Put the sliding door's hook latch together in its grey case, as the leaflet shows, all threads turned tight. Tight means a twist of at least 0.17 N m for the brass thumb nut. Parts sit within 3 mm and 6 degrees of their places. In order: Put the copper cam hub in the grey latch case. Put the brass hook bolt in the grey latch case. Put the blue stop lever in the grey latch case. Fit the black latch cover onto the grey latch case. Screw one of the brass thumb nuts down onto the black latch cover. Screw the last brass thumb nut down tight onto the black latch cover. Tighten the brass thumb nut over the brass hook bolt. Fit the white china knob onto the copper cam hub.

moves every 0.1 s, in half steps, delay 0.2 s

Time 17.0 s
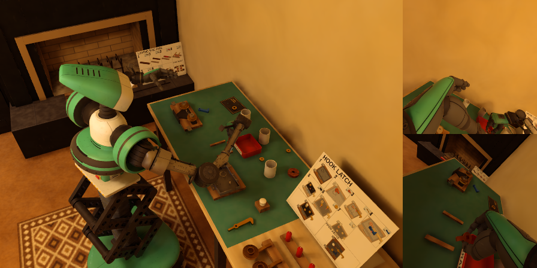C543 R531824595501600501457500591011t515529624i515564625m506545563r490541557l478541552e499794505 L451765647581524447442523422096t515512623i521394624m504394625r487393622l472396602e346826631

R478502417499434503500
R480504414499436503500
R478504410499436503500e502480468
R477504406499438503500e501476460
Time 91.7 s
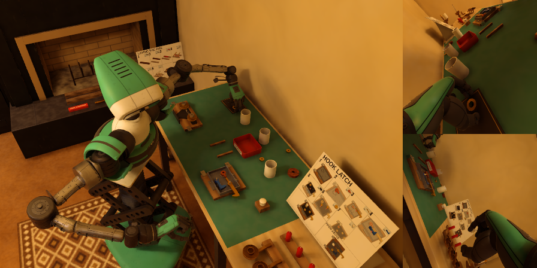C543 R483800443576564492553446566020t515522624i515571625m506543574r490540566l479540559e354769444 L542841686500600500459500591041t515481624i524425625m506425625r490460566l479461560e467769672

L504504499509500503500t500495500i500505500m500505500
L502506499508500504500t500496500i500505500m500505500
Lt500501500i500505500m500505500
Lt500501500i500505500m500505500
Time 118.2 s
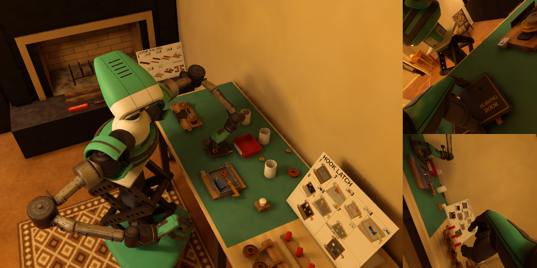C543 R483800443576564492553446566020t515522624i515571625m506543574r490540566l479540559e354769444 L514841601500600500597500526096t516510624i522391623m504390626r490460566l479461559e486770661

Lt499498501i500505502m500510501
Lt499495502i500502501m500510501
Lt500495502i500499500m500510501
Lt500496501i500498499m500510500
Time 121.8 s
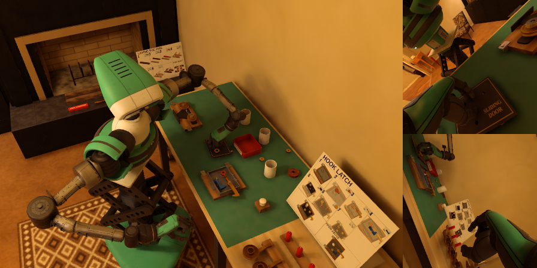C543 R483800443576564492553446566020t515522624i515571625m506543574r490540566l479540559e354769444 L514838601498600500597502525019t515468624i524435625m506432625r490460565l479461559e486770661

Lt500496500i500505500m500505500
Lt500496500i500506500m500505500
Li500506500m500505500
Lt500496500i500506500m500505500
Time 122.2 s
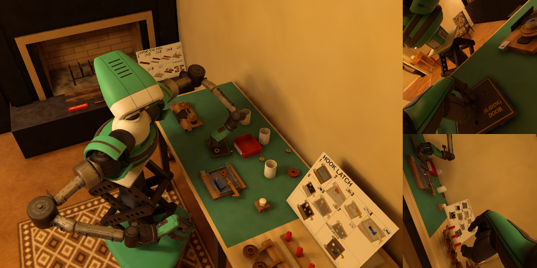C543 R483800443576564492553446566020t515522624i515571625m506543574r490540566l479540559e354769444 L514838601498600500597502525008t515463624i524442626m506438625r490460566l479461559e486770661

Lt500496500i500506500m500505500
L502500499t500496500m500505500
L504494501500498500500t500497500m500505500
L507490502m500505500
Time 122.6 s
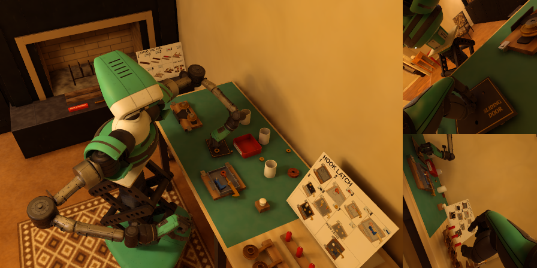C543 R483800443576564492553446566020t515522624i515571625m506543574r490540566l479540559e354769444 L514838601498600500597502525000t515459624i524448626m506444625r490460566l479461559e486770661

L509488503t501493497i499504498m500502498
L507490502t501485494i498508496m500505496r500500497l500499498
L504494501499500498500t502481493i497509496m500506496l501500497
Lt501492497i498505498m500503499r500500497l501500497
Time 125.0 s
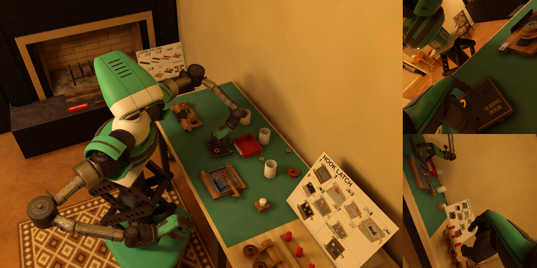C543 R483800443576564492553446566020t515522624i515571625m506543574r490540566l479540559e354769444 L516835602499600500596501526095t514517621i521409628m504405630r490460560l479461554e486769661

Lm500492498
Lt502500500i500495499m500493498
Li500495499m500492498
Li500495498m500493497
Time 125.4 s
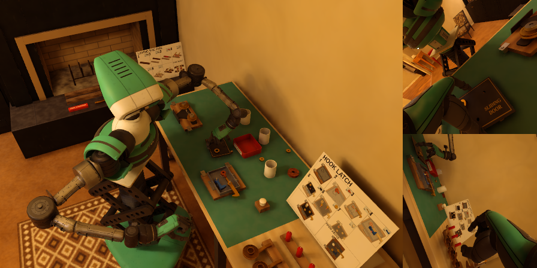C543 R483800443576564492553446566020t515522624i515571625m506543574r490540566l479540559e354769444 L516835602499600500596501526096t520517621i521404627m504393628r490460560l479461554e486769661

Li500495499m500494497
Lm500494497
Lm500494497
Li500493498
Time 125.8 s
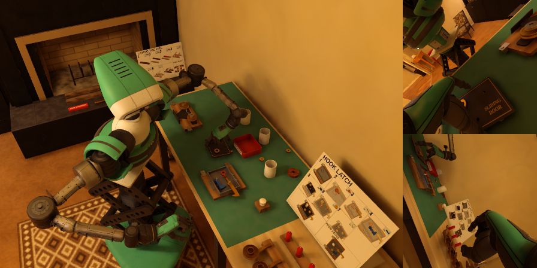C543 R483800443576564492553446566020t515522624i515571625m506543574r490540566l479540559e354769444 L516835602499600500596501526096t520518621i521400626m504385625r490460560l479461554e486769661

Li500492497
L500504500
L500506500
L500510500i501496498
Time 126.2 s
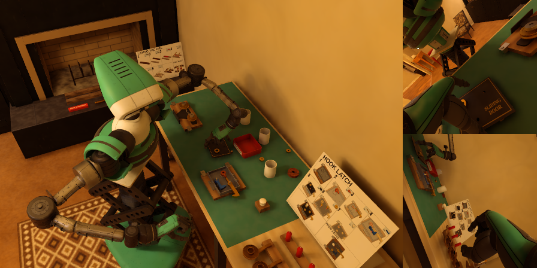C543 R483800443576564492553446566020t515522624i515571625m506543574r490540566l479540559e354769444 L516835602499600500596501526096t520518621i521393624m504380623r490460560l479461554e486769661

L500512500
L500512500
L500508500
hold
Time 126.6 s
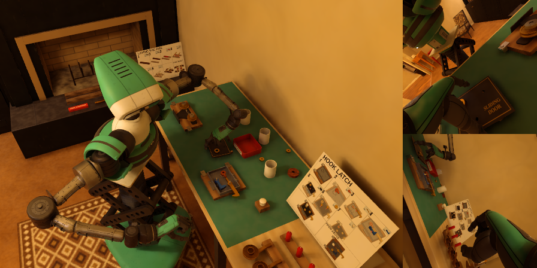C543 R483800443576564492553446566020t515522624i515571625m506543574r490540566l479540559e354769444 L516837602499600500596501526096t520518621i522393624m504380623r490460560l479461554e486770661

hold
Li500496498
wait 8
L499492503503500501500
L499482504505500503500
L499476504507500502500
L499478503506500500500
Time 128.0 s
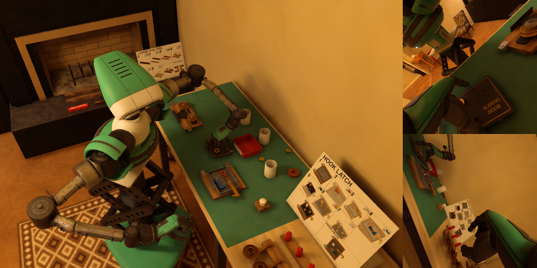C543 R483800443576564492553446566020t515522624i515571625m506543574r490540566l479540559e354769444 L516836602498600501597502526096t520518621i522394624m504380623r490460560l479461554e486770661

L498486501
hold
hold
hold
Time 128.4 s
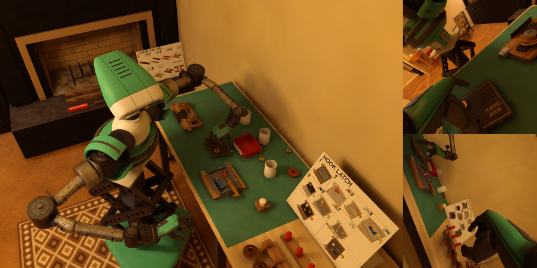C543 R483800443576564492553446566020t515522624i515571625m506543574r490540566l479540559e354769444 L515832603498600504596501526096t520518621i522394624m504380623r490460560l479461554e486769661

Lt500501500i500495498
Lt499505497i500490495m500498498r500501505l501500501
Lt496511493i500483490m500495495r498495530l502502515
Lt496515489i499482488m500488489r496461553l499487542
Lt499514488i499484486m500491487r496419542l493446547
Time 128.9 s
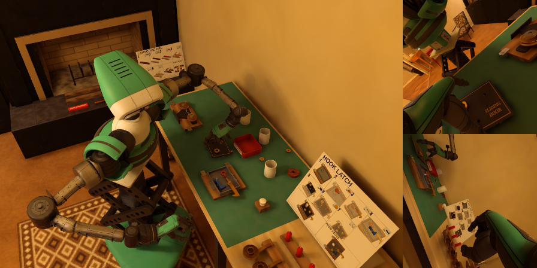C543 R483800443576564492553446566020t515522624i515571625m506543574r490540566l479540559e354769444 L515832603498600504596501526096t519523619i522387621m504379621r490462568l480462558e486769661

Lt497507493m500495491r499419518l489412513
Lt499503497i500495493r500445492l491427489
Lt498501498m500499499r501479491l496463479
Lr500491494l499491490
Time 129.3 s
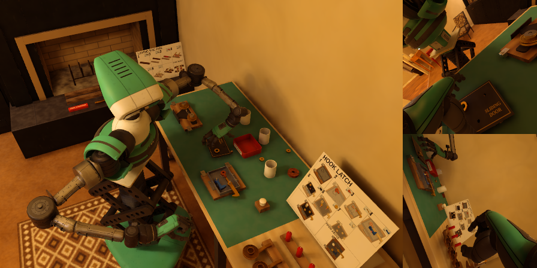C543 R483800443576564492553446566020t515522624i515571625m506543574r490540566l479540559e354769444 L515832603498600504596501526096t515536608i521372608m504370609r487378610l470384593e486769661

Lt500495504i500506505m500506505r500505506l503507507
Lt500489509i500512510m500512510r500511509l502510510
L500506500t500488509i500513510m500513510r500512509l502505505
L500508500t500490507i500507505m500506504r500506504l500503503
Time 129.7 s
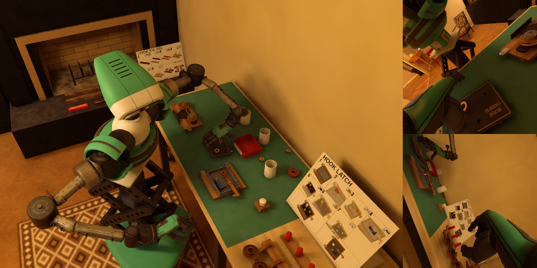C543 R483800443576564492553446566020t515522624i515571625m506543574r490540566l479540559e354769444 L515832603498600504596501526096t515532611i521376612m504375613r487376611l471384593e486769661

L500510500t500495503m500501500r500504503
L501512502t500502499i500503501m500501500
L500514500t500507495m500502501
L500516500t500501499i500502501m500503502
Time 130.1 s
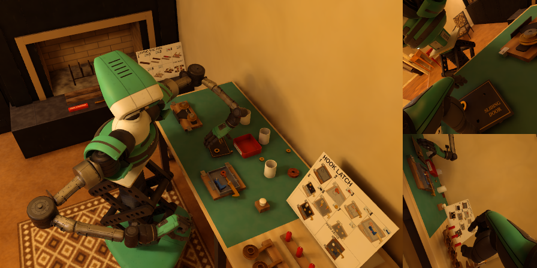C543 R483800443576564492553446566020t515522624i515571625m506543574r490540566l479540559e354769444 L515833603498600504597501526096t515523617i521383617m504381617r487384616l472387596e486769661

L500516500t500498501m500502502
L500516500t500497502
L500512500t500496502i500498499m500499500
L500508500t500492503i500504502m500503501
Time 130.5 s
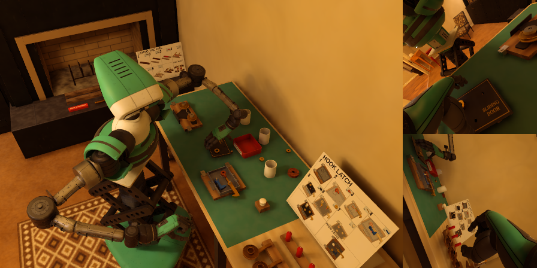C543 R483800443576564492553446566020t515522624i515571625m506543574r490540566l479540559e354769444 L515836603498600504596501526096t515524617i521385618m504384620r487384617l471387596e486770661

Lt500499500i500500501m500501500
Lt500499500i501500500
Lt500503499m500499500
Lt500501500
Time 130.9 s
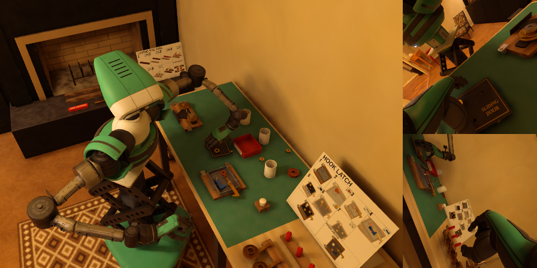C543 R483800443576564492553446566020t515522624i515571625m506543574r490540566l479540559e354769444 L515837603498600504596501526096t515520618i521386619m504386620r487384617l471387596e486770661

L500510500
L500518500
L500522500i500500501
L500520500500498500500
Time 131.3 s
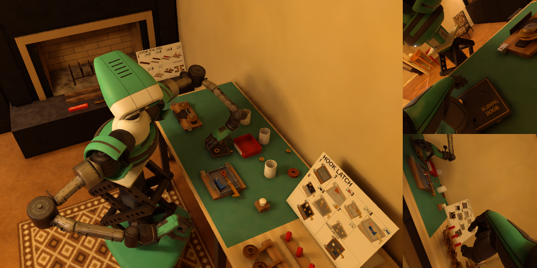C543 R483800443576564492553446566020t515522624i515571625m506543574r490540566l479540559e354769444 L515838603498600504596501526096t515521618i522385618m504385620r487384617l471387596e486770661

L500516500
L500512500
L500508500
L500506500
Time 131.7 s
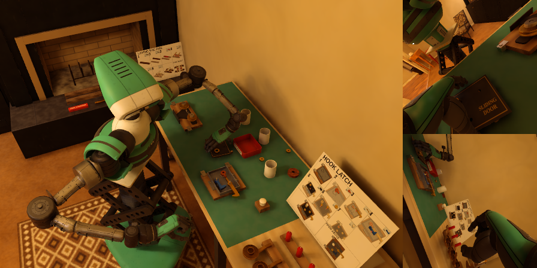C543 R483800443576564492553446566020t515522624i515571625m506543574r490540566l479540559e354769444 L515841603498600504596501527096t515521618i521385619m504385620r487384617l471387596e487771660

hold
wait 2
Lt500495503i500507504m500506503r500506503l500505504
Lt500490505m500511505r500512505l500510507
Lt500490505i500508504m500511504
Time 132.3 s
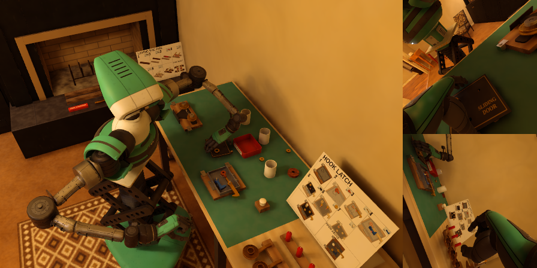C543 R483800443576564492553446566020t515522624i515571625m506543574r490540566l479540559e354769444 L515842603498600504596501527096t515521618i521385619m504385620r487385617l471387596e487771660

Lt500496502i500507503m500504502r500503502l501506504
L500504500t500499501m500497500r500496499
Lt500495501m500499500r500502501l500502501
Lt500486502i499507502m500503500r500501500
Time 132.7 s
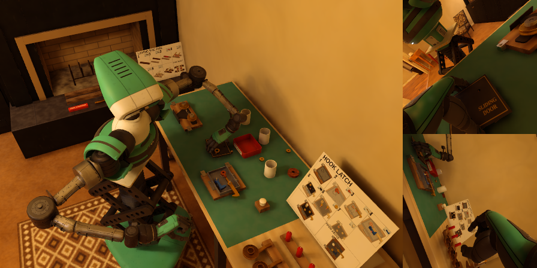C543 R483800443576564492553446566020t515522624i515571625m506543574r490540566l479540559e354769444 L515842603498600504596501527096t515514622i521393624m504394625r487393621l472397603e487771660

Lt500480503i499510503m500506501
Lt500485503i499509503m500504501r500503501
Lt500493501i500507502m500502500
Lt499498500i500506502m500502500r501500500
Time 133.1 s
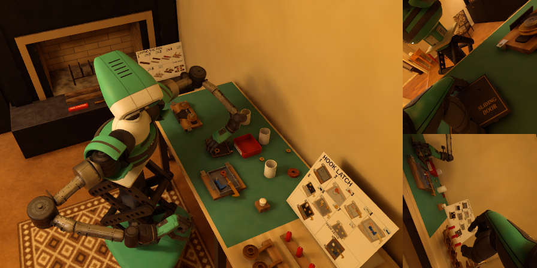C543 R483800443576564492553446566020t515522624i515571625m506543574r490540566l479540559e354769444 L515842603498600504596501527096t515510623i521392623m504393625r487392621l472399604e487771660

Lt499499500i500504502m500501500r500502501
Lt498501499i500503501m499500500
Lt499501499
Lt499499500m500500501r500501500
Lt500490502i500506502m500502500
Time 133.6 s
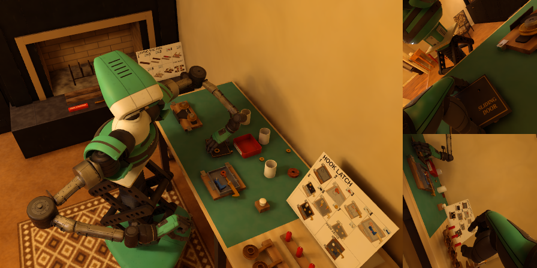C543 R483800443576564492553446566020t515522624i515571625m506543574r490540566l479540559e354769444 L515842603498600504596501527096t515513622i521393624m504393624r487394622l472399604e487771660

Lt500482504i500510503m501504501r500502500
Lt500482504m500504500
Lt500482504i500512504m500505501r500504501l500501501
hold
Lm500505501
hold
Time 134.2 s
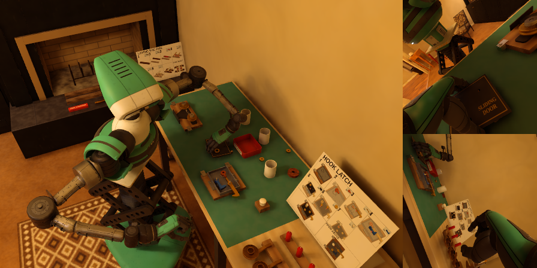C543 R483800443576564492553446566020t515522624i515571625m506543574r490540566l479540559e354769444 L515842603498600504596501527096t515511623i521394624m504395625r487394622l472399604e487771660

hold
L500502500
L500500500
L500496500
L502494499
L502490499
L500490500
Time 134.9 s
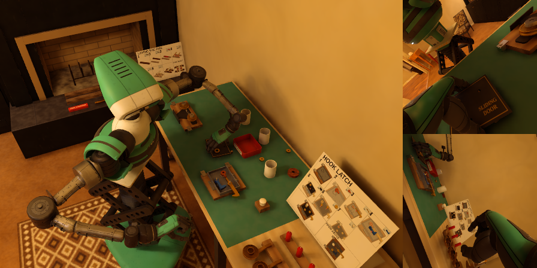C543 R483800443576564492553446566020t515522624i515571625m506543574r490540566l479540559e354769444 L515841603498600504596501527096t515512623i521395624m504395625r487395622l472400605e487771660

L500490500t501478505i499514503m500510501l501502501
L498496501t501486503i499509501m500508500l501501500
Lt501490502i500506500l501505502
Ll500499500
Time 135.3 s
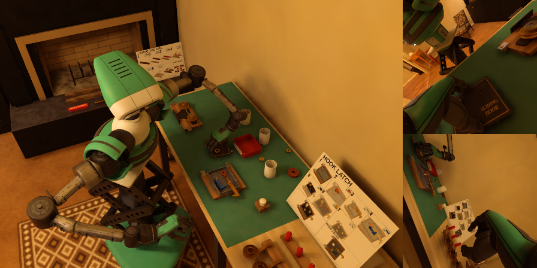C543 R483800443576564492553446566020t515522624i515571625m506543574r490540566l479540559e354769444 L515838603498600504596501527078t515497627i521407628m504400626r487398622l472401605e486771661

Lt500494500m500502500
Lt500514497i500490498m500496500r500503499
Lt500517496m500496500
Lt500521495
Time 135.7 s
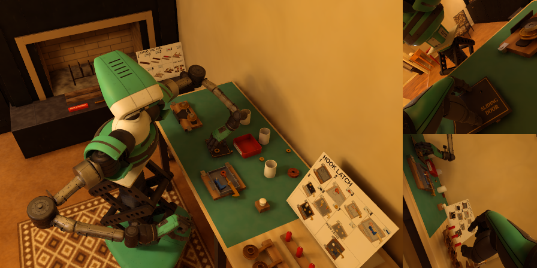C543 R483800443576564492553446566020t515522624i515571625m506543574r490540566l479540559e354769444 L515838603498600504596501527068t515490628i521411627m504405626r487398622l473403606e486771661

L500496500t500509498
L500478500t500501500
L499464492499500498500t500496501
L494462470497498497500
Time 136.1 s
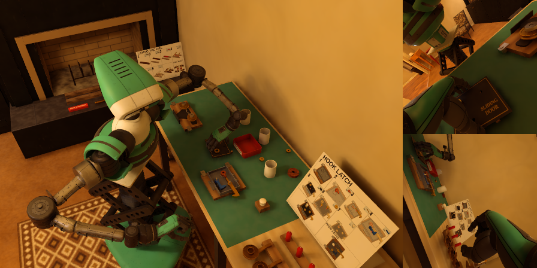C543 R483800443576564492553446566020t515522624i515571625m506543574r490540566l479540559e354769444 L515838603498600504596501527094t515509623i521401625m504401625r488401621l473402606e486771661

L489472449495498497500
L488486445493498498500
L492496456
L494502477
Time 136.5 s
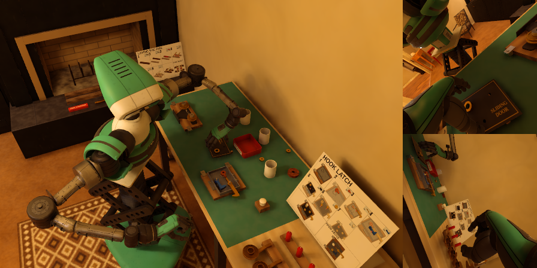C543 R483800443576564492553446566020t515522624i515571625m506543574r490540566l479540559e354769444 L514830596500600502596500528090t516506624i521401625m504401625r488401621l472402606e487770660

hold
hold
hold
hold
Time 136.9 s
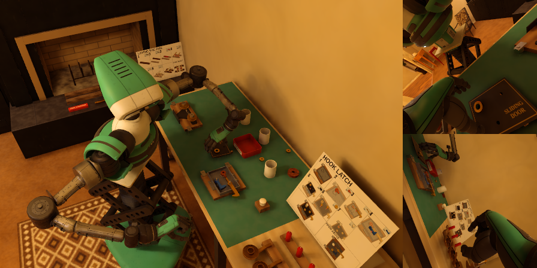C543 R483800443576564492553446566020t515522624i515571625m506543574r490540566l479540559e354769444 L513830592500600500596500528090t516505624i521401625m504401625r488401621l472402606e488770659

Lt499502500i501497500m501498500r500512500l500502501
Lt500505499i502496500m501496500r500536491l502525504
Lt500506499m502494500r502556464l506553490
Li502497499m502495500r503545450l506556463
Lr502522459l504533453
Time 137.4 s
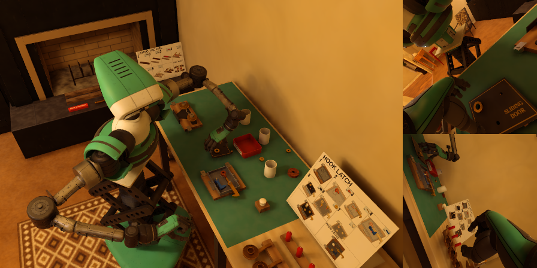C543 R483800443576564492553446566020t515522624i515571625m506543574r490540566l479540559e354769444 L513830592500600500596500528096t515509624i522397625m505398626r487426618l474417610e488770659

Ll500507467
Ll500498485
Lr500500498l500499496
L503502501r500500496l501500497
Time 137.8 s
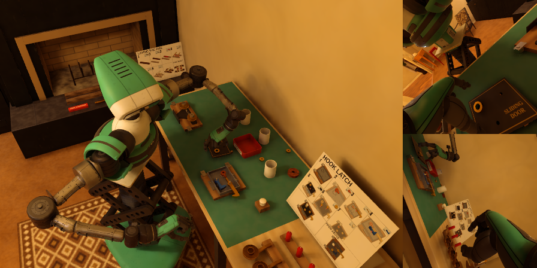C543 R483800443576564492553446566020t515522624i515571625m506543574r490540566l479540559e354769444 L513830592500600500596500528096t515512623i524398625m506394626r490460570l478462564e488770659

L504502501r500500498 B498499500
L508502499r500500498 B496498500
L513502500r500500499 B493498500
L515502499 B492497500
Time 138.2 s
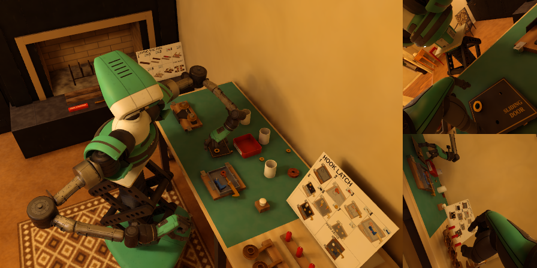C543 R483800443576564492553446566020t515522624i515571625m506543574r490540566l479540559e354769444 L513830592500600500596500528096t515512623i524398625m506394626r490460567l479461560e488770659

L522502501 B490496500
L523502501 B489495500
L527502499 B487495500
L529502499 B486495500
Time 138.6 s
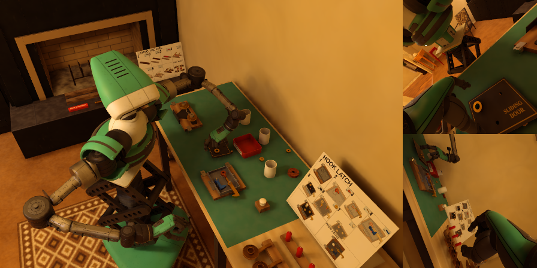C543 R478800443576564492553446566020t515522624i515571625m506543574r490540566l479540559e349769444 L513830592500600500596500528096t515512623i524398625m506394626r490460567l479461560e486771657

L532502500 B485495500
L532502500 B485494500
L534502501 B484494500
L536502501e514492485 B484494500
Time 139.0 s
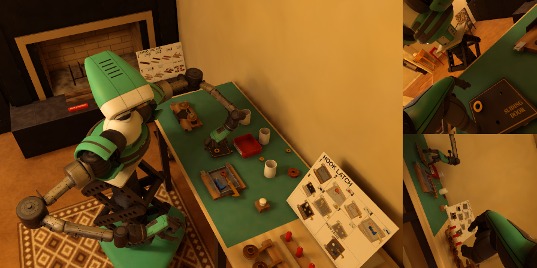C543 R472800443576564492553446566020t515522624i515571625m506543574r490540566l479540559e343769444 L513830592500600500596500528096t515512623i524398625m506394626r490460567l479461560e482771654

L534502501e517490482 B484494500
L532502502 B484494500
L532504500 B484494500
L532502500 B486494500
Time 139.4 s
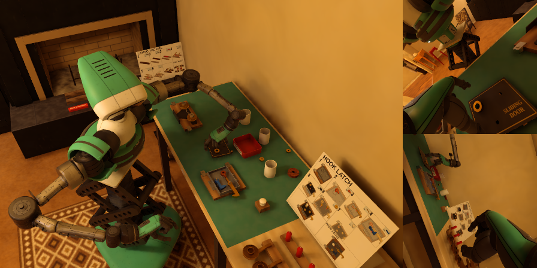C543 R466800443576564492553446566020t515522624i515571625m506543574r490540566l479540559e338769444 L513830592500600500596500528096t515512623i524398625m506394626r490460567l479461560e480771651

L528502501 B487495500
L527502499 B488496500
L523504499 B489496500
L517504501 B491496500
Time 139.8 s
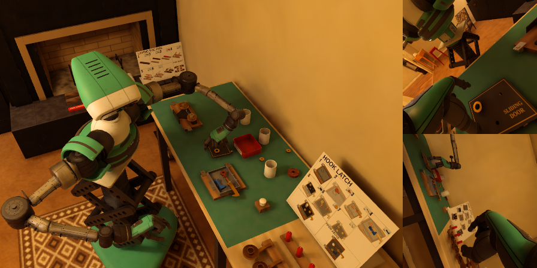C543 R459800443576564492553446566020t515522624i515571625m506543574r490540566l479540559e330769444 L513830592500600500596500528096t515512623i524398625m506394626r490460567l479461560e475771646

L515502499 B493497500
L513502500 B495498500
hold
hold
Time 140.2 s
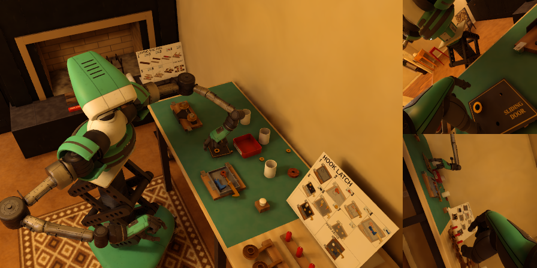C543 R455800443576564492553446566020t515522624i515571625m506543574r490540566l479540559e327769444 L513830592500600500596500528096t515512623i524398625m506394626r490460567l479461560e474772644

hold
R508508525501498502500e501504497 Lt500492501i500502500m500503500
R517512551503498503500e508510493 Lt500487501i500507500m500509500
R528516583506496504500e522512484 Lt500485501i500509500m500511500
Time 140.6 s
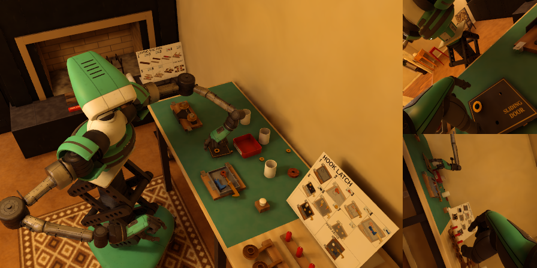C543 R456800443576564492553446566020t515522624i515571625m506543574r490540566l479540559e327769444 L513830592500600500596500528096t515512623i524398625m506394626r490460567l479461560e473772644

R537520604508494506500e536508475 Lt499488500m500511500e499502503
R542520619510492505500 Lt499487500i500507499m500511500
R543518621513490506500 Lt500486500i500509500m500512500
R540526618513490508500 Lt500493500i500510500m500512500
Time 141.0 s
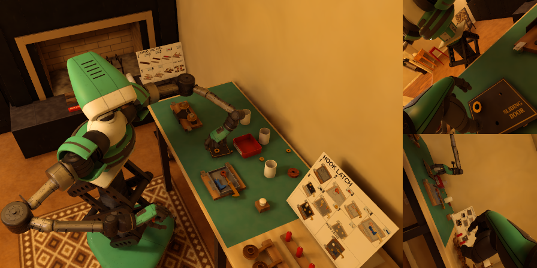C543 R463803464574567498552445565020t515522624i515571625m506543574r490540566l479540559e334771439 L513830592500600500596500528070t515493624i523409626m506408626r490460567l479461560e473772644

R540524613513490508500 Lt500496500i500511500m500512500
R538522607515490506500 Lt500498500i500509500m500505500
R536524600515490508500 Li500505500m500505500
R534526596513488508500 Lt500497500i500503500
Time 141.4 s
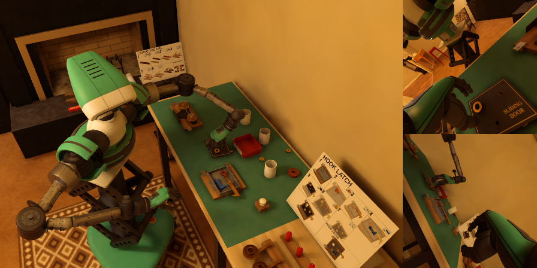C543 R471806488570571510551442563020t515522624i515571625m506543574r490540566l479540559e354767430 L513830592500600500596500528048t515485624i523422626m506422626r490460567l479461560e473772644

R537528604513488508500 Lt500496499i500503499m500504499r500499499l500500499
R542528612517488507500 Lt500500499i500501500m500501500l500499500
R544526618518488509500 Lt500499500
R545524620518486509500e636506528
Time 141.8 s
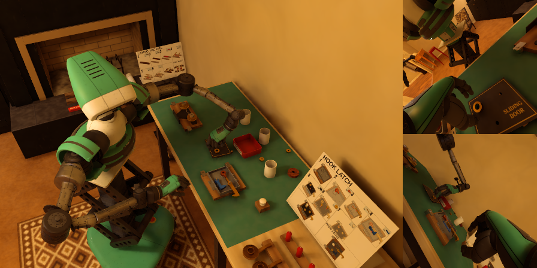C543 R478811510564573523549438561020t515522624i515571625m506543574r490540566l479540559e378768428 L513830592500600500596500528041t515481624i523426625m506425625r490460566l479461559e473772644

R543522621517486507500e627512538 L500504500
R542522619516488505500e615524548 L500508500l500501500
R542522619516488505500e606534557 L500514500
R544524618515490506500e598538566 L501516502
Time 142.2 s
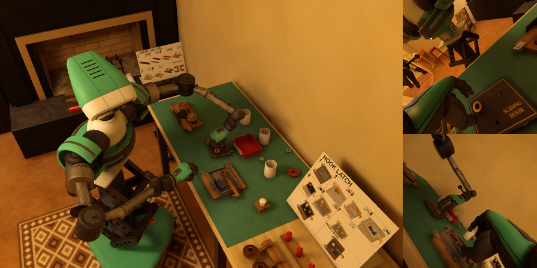C543 R487815535557573538547433558020t515522624i515571625m506543574r490540566l479540559e404773436 L513830592500600500596500528042t515481624i523425626m506425626r490459566l478461560e473772644

R544530618515490506500e589544576 L503518501
R543536616514490504500e574554581 L503518501
R538550607511492502500e556566585 L502518499
R532560588509494501500 L500516500
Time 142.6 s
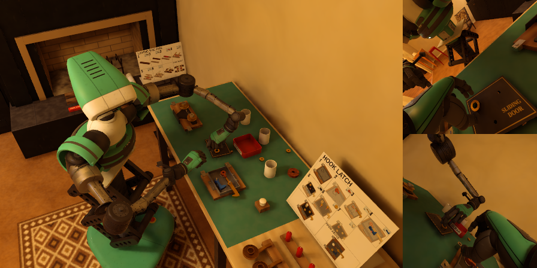C543 R495819557551571548546430554020t515522624i515571625m506543574r490540566l479540559e418781446 L513833592500600500596500528041t515481624i523425626m506425626r490459566l478461560e473773644

R523560556506496500500 L500512500
R513552525 L500508500
R506532504
R501514497500500500500
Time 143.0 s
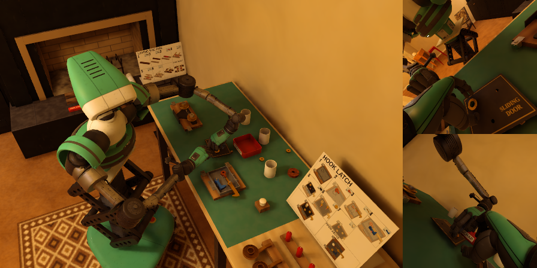C543 R500830574548568555545427552020t515522624i515571625m506543574r490540566l479540559e424800464 L514836592500600500596500528041t515481624i523425626m506425626r490459566l478461560e474774643

hold
hold
hold
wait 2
R501504497
